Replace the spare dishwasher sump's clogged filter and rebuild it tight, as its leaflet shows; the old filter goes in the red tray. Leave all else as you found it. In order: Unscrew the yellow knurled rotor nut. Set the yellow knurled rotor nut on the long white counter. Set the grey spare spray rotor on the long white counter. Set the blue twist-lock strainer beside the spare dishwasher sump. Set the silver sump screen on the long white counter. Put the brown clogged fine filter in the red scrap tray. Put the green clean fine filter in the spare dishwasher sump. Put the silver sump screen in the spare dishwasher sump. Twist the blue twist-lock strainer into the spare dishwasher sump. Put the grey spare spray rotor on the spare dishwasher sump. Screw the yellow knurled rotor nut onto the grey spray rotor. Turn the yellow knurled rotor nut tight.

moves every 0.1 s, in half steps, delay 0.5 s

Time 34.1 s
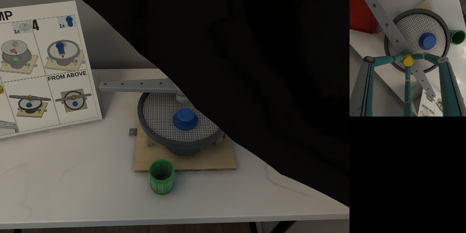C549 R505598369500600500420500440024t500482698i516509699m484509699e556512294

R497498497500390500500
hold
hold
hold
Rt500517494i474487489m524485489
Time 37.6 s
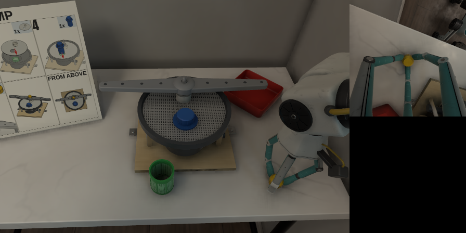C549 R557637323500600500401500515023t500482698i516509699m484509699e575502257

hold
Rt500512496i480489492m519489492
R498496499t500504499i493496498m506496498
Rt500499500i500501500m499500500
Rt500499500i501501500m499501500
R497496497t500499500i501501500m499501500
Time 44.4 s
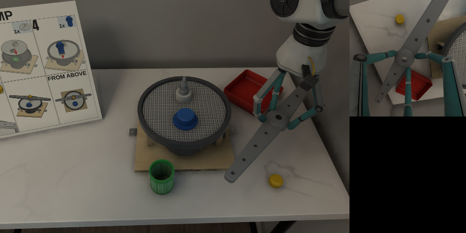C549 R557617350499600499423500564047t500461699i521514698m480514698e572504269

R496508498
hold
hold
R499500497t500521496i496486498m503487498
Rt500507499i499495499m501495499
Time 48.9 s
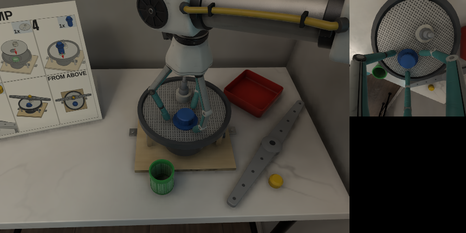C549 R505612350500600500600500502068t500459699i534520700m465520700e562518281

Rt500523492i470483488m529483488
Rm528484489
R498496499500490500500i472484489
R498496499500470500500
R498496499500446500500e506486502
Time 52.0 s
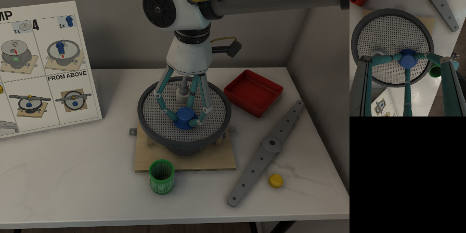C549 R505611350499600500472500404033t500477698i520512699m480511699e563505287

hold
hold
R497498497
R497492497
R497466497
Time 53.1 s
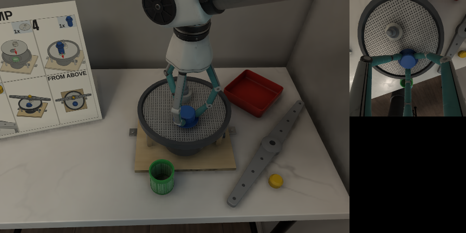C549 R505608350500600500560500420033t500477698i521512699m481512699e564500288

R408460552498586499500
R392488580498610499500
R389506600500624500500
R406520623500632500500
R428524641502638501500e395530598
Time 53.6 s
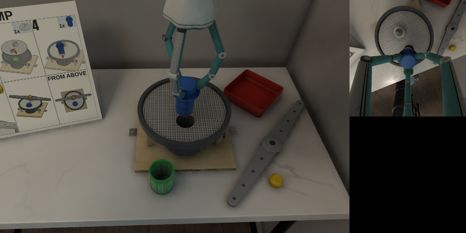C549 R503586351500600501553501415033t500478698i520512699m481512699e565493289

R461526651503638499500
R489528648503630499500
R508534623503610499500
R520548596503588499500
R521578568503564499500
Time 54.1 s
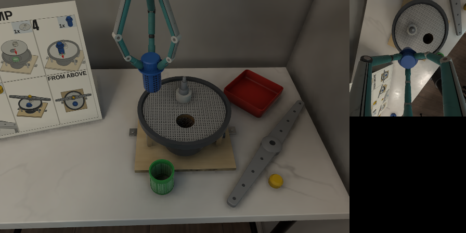C549 R483585370500600499476499403033t500478698i520512699m481512699e546497310

R520608550503548499500e440554518
R515624535503534499500e440560513
R513620525503526499500e441558510
R507596514
R504570506
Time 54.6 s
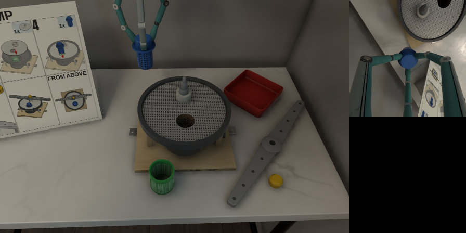C549 R481593397500600499413499450033t500478698i520512699m481512699e529504321

R500538500503502499500
hold
hold
hold
R499498497
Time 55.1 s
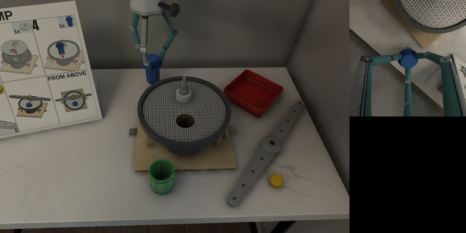C549 R484616403500600499405499470033t500478698i520512699m481512699e518514323

hold
Rt500515496i479488492m520488493
R497498497t500501500i500500501m500500501
R497500497t500499500i501500500m499501500
Rt500499500i501500500m499501500
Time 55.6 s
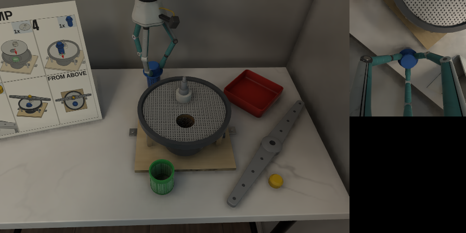C549 R484620404500600500404500470033t500478698i520512699m481512699e517515323

R499500497t500498499i501500499m499501499
Rt500498500i502501500m498501500
R499482497t500493501i506503500m494504500
R497454497i507504500m492504500
R503428488500506500500t500496501i505503500m494503500
R512414472500516500500i501501500m498500500
R528406449500532500500e588454468
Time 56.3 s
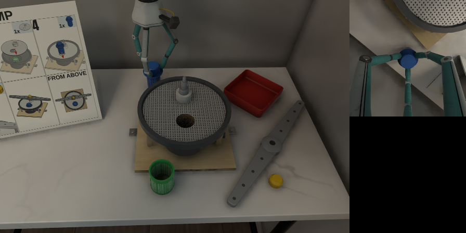C549 R484620404500600500404500470039t500474698i523513699m478513699e517516323

R543398425500550500500i499499500e608450451
R553400407500558500500e616450437
R553406403499562502500
R553422403497562501500
R553436403497564501500
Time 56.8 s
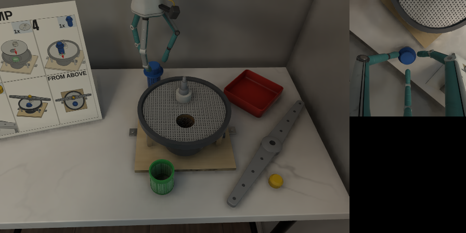C549 R485610402500600500403500475053t500468699i529517699m471517699e526510321

R552458405497562501500
R547486411498556499500
R536524431498544499500
R522560455498528499500
R510584476
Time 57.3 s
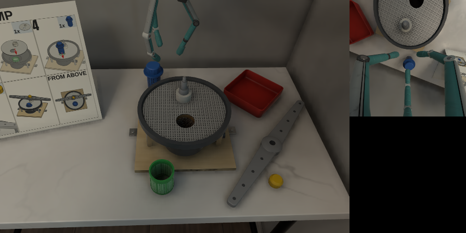C549 R496592384500600501401500515052t500468699i528516699m471516699e549501307

R502590490500506500500e492532499
R500580496
R497566497
R499552497500500500500
R500546496
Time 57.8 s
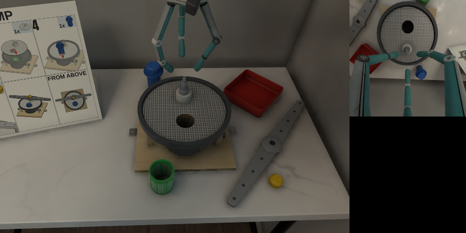C549 R504594370500600500411500546052t500468699i528516699m471516699e557503297

R499534497
R497520497
hold
hold
hold
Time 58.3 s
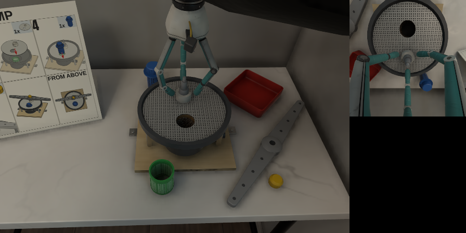C549 R505609369500600500412500548052t500468699i528516699m471516699e555508298

Rt500502500i498499500m502499500
Rt500508500i493496500m506497500
Rt500511500i490495500m510495500
Rt500501500i499500500m500500501
Rt500505499i493496499m507496499
Rt500512496i484491495m516491495
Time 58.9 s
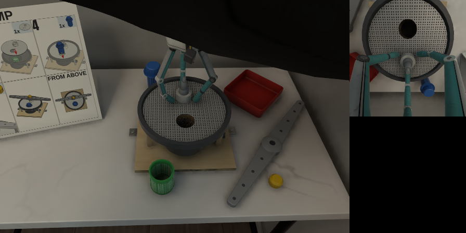C549 R505613369500600500412500548052t500468699i528516699m471516699e554510298

Rt500522493i474485490m527484490
Ri475486490
R498494499
R498476499
R498454499
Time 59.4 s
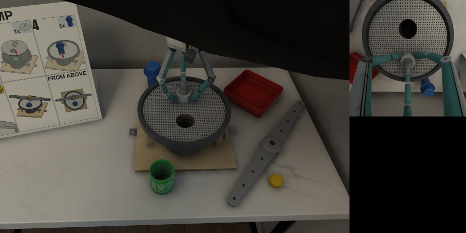C549 R505613369500600500412500548034t500477699i520512699m479512699e554510298

R498426499t500518495
R496406498
R493392497e518456495
R485390494i474488490e513456499
R461412483e507464503
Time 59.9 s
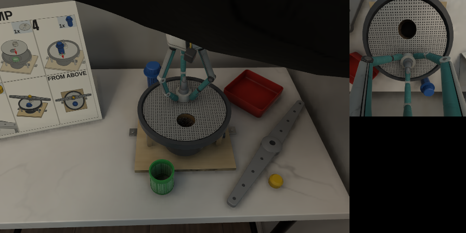C549 R505611369500600500412500548032t500479698i520510699m480512699e555509297

R435440474
R398474465
R368498456
R359514453
R364522452
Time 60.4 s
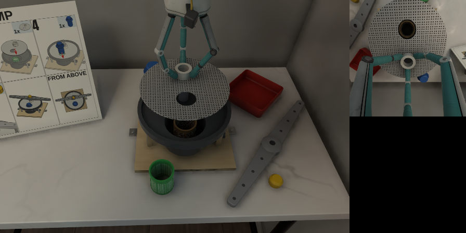C549 R503591369500600501412500548032t500479698i519511699m480512699e558501297

R368540452m526486490
R366558451e435550544
R362574452e424558546
R362580452e416562542
R375578457e420560533
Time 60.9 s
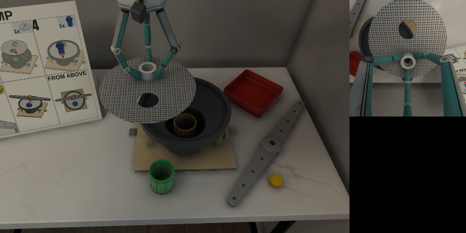C549 R482590361500600500412500548032t500479698i519511699m479512699e553503303

R397576462
R432588475t500517495i474488490
R463608484
R486618492
R495616496
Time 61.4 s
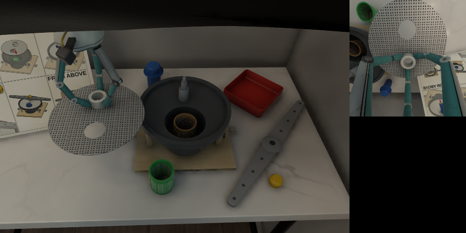C549 R455603352501600500412501548032t500479698i519511699m480512699e538513312

R499594497
R499570497
R499540497i473489490
hold
hold
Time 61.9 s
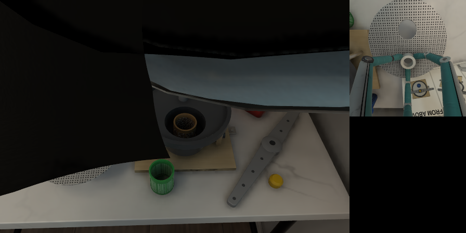C549 R444626348500600499412501548032t500479698i519511699m480512699e524528313

R498498499
hold
hold
R498500499t500508498i486494496m514493496
Rt500501500i500500501m500500501
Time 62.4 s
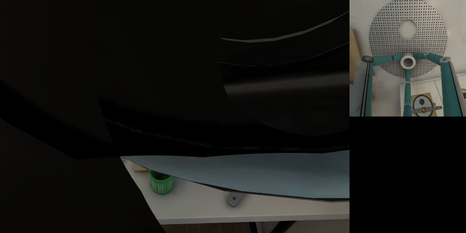C549 R444636348500600500412500548032t500479698i519512698m479512699e522532311

Rt500499500i501501500m499500500
Rt500499500i501501500m499501500
Rt500498499i501501499m499501499
R498494499t500498500i502501500m498501500
R499468497t500490500i508504500m493504500e510480507
R503438499t500487501i510506500m491505500e522468509
R520410498500506500500i508505500e541454505
R540396498500510500500t500495501m496502500e561448496
R561386500500516500500i502500501e574440486
R574386499500518500500e579438479
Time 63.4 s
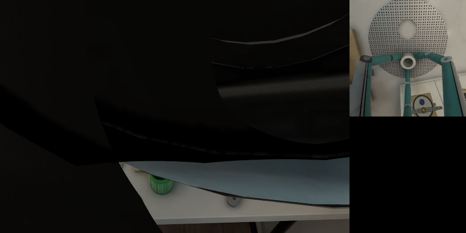C549 R444635348500600500412500548039t500475698i523513699m476514699e522532312

R589398501500522500500e586438467
R604410501498526499500
R624418501498532499500
R639418501498534499500
R645418501498536499500
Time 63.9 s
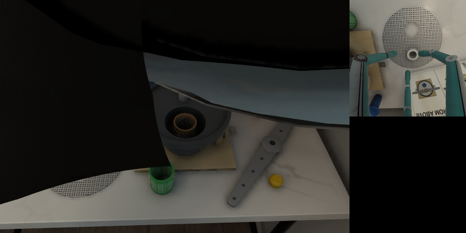C549 R449619348500600500414500552062t500463699i532519699m468519699e531524312

R645418501500536500500
R633430500500534500500
R617446500499530497500e561448428
R596480500499524497500
R575518502499520497500
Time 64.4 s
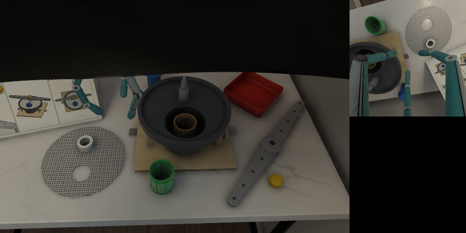C549 R475599349500600500428499569062t500462699i533519700m468519699e553509299

R550564500
R527594498500508500500
R510606498
R501600498
R499582497
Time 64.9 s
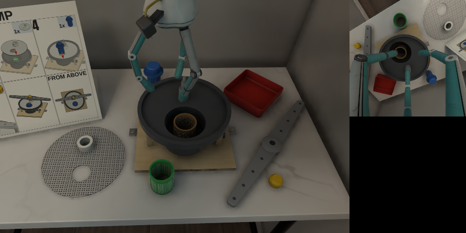C549 R498588350500600501443499582062t500462699i533519700m468519699e564501287

R497564497
R496550498
R499542497e493510506
R498528499e496504505
Re500500500
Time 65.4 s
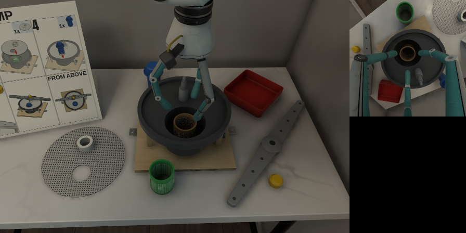C549 R505607350500600500448500586062t500462699i533519700m468519699e563508285

hold
Ri500501500
Rm499501501
Ri501501500
Rt500505500i495498500m504498500
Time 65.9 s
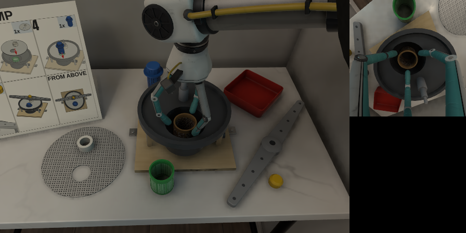C549 R505617350500600500448500585062t500462699i533518700m468518699e562510287

hold
Rt500505500i495497500m505498500
Rt500505500i496497500m504498500
Rt500504499i495497499m504498499
Rt500510497i486492496m513492496
Rt500517495i478487492m521488493
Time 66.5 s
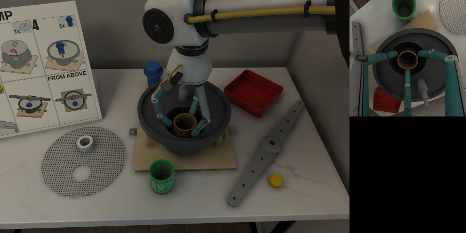C549 R505617350500600500448500585054t500466699i529517700m471516699e562510286

Rt500518495i477486492m522487493
R497482497t500517496
R497454497
R498418499t500516496
R498386499
R504378500
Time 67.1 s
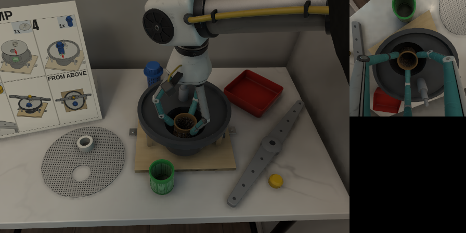C549 R505617350500600500448500585048t500470699i526516699m474515699e562510286

R514388502
R537416509
R565450521
R597478537
R620496554e510480487
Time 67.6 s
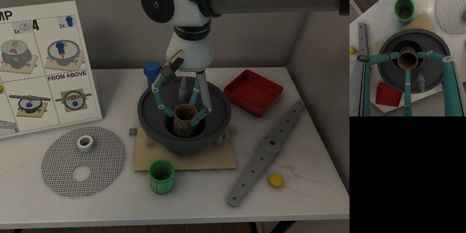C549 R505607350500600501448499586048t500470698i526516699m474515699e564506285

R635504571
R638506585
R625508589
R604510586
R586524583i479485493m522488493
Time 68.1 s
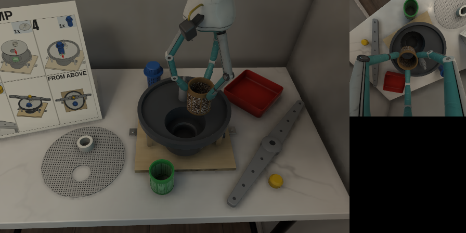C549 R517592355500600500448500585048t500470698i526516699m474515699e568499281

R574548582
R565570582
R558582582
R548576575502500496500
R536560559
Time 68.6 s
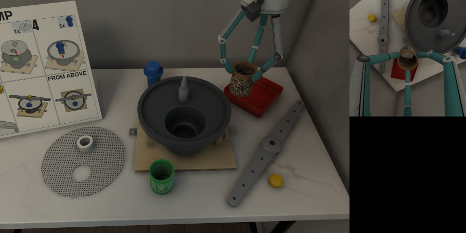C549 R542594372499600499448500585048t500470698i526516699m474515699e565499287

R522538540
R511518520
hold
hold
R497498497
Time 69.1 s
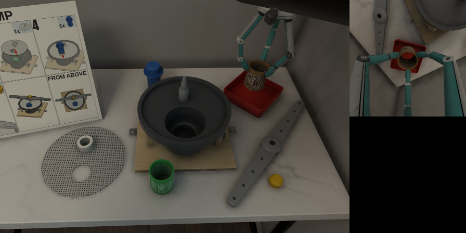C549 R555608389499600499448500585048t500470698i526516699m475515699e551508302

hold
hold
hold
hold
hold
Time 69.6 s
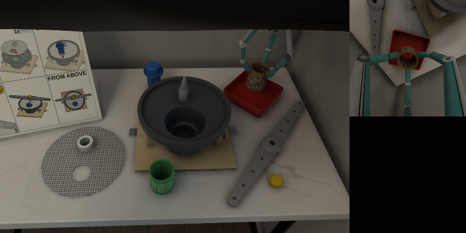C549 R558612394500600500448500585048t500470698i526516699m475515699e547510306

hold
R496520494e484508513
R496544494
R495556496
R496550498
R497532497
Ri477486492
hold
